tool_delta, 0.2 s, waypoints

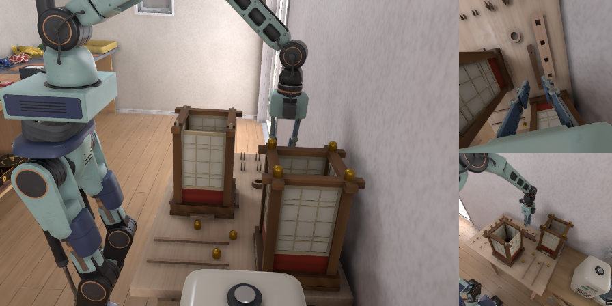R 164 423 928, -1 100 0, 100 1 -2, 32. Base. Camera 601, 2 41 91, 100 -4 0

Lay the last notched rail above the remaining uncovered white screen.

R500501563499500500500 B500500500
